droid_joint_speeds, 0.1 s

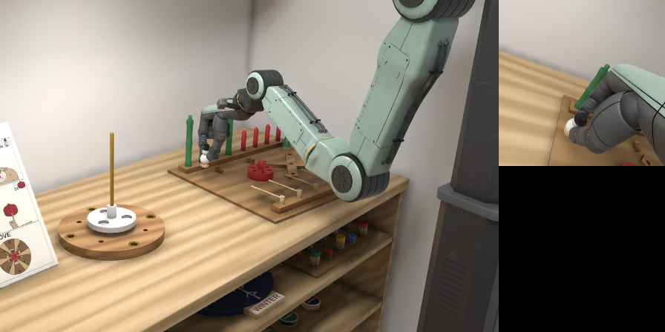R joints 7 10 104 5 -70 7, 671 -22 100, 14 14 -98, 98 -19 12, 4, tips 20 39 148, 21 71 150, 8 54 76, -14 52 68. Torso joints 718. Base. Camera -594 1101 726, 66 -66 -36, -69 -72 7

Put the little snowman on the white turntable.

[-0.43, -0.05, 0.07, 0.13, -0.06, -0.12, 1.00, 0.000, 0.000, 0.000, 0.000, 0.000, 0.000, 0.000, 0.000, 0.000, 0.000, 0.000, 0.000, 0.000, 0.000, 0.000, 0.00]
